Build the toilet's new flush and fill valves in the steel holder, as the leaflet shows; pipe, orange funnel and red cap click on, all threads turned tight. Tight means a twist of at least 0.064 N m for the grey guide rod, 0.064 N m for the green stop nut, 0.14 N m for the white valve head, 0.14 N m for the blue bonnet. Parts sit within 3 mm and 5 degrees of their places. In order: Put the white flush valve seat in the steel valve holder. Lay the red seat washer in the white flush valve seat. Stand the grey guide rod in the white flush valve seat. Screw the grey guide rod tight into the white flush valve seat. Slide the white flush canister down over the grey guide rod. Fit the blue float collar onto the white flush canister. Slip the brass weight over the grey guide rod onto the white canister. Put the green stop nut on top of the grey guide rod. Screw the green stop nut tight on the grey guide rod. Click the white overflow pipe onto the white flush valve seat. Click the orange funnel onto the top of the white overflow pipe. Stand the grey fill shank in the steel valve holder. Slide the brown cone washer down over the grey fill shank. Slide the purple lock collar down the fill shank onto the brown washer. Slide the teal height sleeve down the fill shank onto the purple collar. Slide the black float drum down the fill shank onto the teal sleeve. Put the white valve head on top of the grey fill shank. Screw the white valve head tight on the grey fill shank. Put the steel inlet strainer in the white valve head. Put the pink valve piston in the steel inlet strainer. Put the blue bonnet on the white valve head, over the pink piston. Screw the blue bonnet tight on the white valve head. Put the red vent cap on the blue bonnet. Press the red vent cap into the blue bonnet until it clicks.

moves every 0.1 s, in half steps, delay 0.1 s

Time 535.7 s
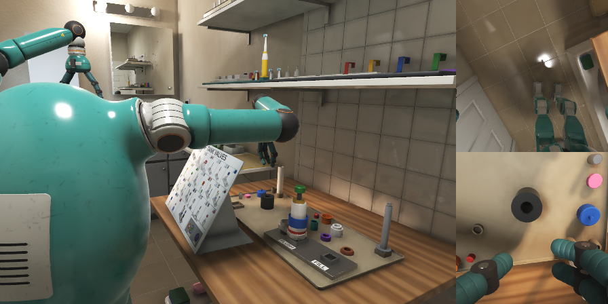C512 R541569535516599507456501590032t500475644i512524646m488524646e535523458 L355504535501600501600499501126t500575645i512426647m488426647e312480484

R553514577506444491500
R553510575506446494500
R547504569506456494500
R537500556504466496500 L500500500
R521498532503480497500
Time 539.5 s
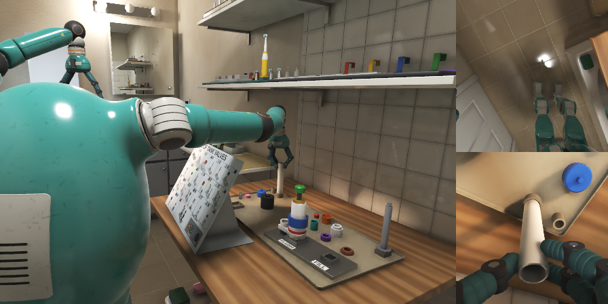C512 R555573556516596521421500561015t500483644i512515646m488514646e525525472 L355504535501600501600499501126t500575645i512426647m488426647e312479484

R483474432500546500500t500526487i500478490m500478490
R481476414500550500500e555484419
R480478404500550500500
R480482401501548501500
R482484401501546501500
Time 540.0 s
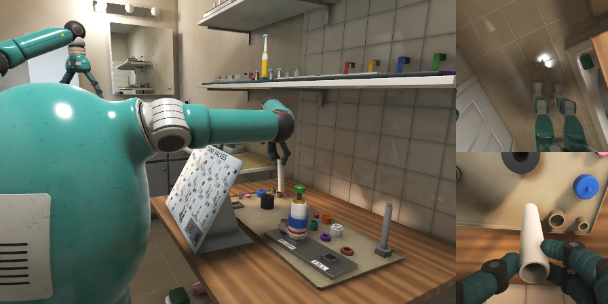C512 R550567533524596512455500589015t500483644i512515646m488514646e539520451 L355504535501600501600499501126t500575645i512426647m488426647e312480484

R484486400499544501500
R484488400499542501500
R487490400500542503500
R487490400500540503500
R485492398499538501500
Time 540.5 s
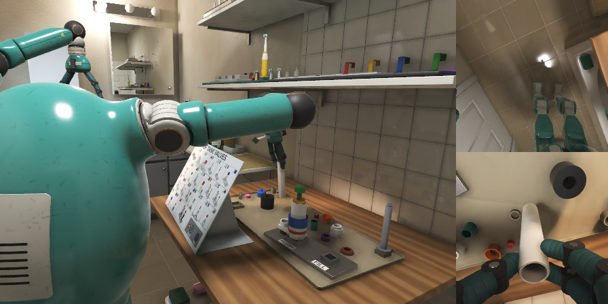C512 R546564505526596502494500600015t500483644i512515646m488514646e542501430 L355504535501600500600499501126t500575645i512426647m488426647e312480484

R485494398500538500500e452356447
R488496398501538501500e440370452
R492498400500536503500e439396457
R495502400499532501500
R500508409499522501500
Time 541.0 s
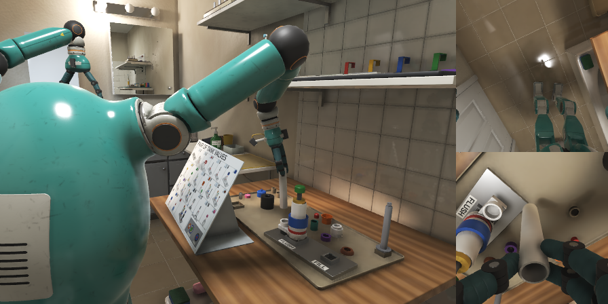C512 R543564477525596493528500596015t500483644i512515646m488514646e527469417 L355504535501600500600499501126t500575645i512426647m488426647e312480484

R502508426501510501500e469466461
R500506458e486486475
R500502486
R500502500497500500500
hold
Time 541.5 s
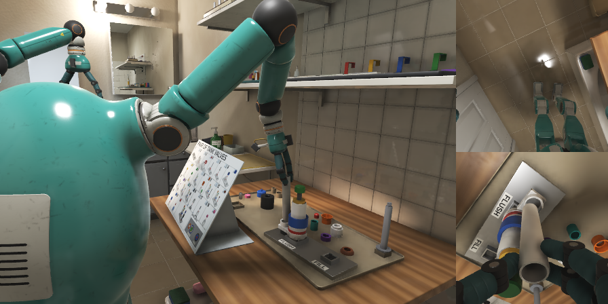C512 R543565467525597492532500595015t500483644i512515646m488514646e523464411 L355504535501600500600499501126t500575645i512426647m488426647e312479484

hold
R503504500506500506500
R504508499510500510500
R504512499507500507500
R501516501
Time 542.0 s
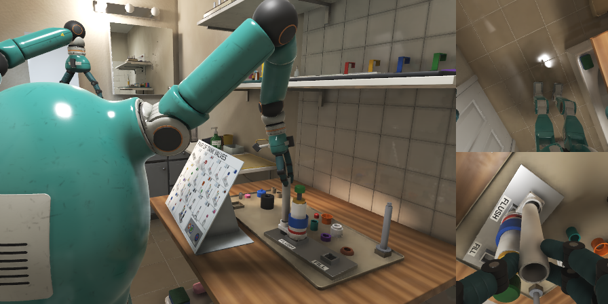C512 R544566467520598496532497595015t500483644i512515646m488514646e523464410 L355504535501600501600499501126t500575645i512426647m488426647e312479484

R500518500
R500516500
R500516500
R500518500
R500518500
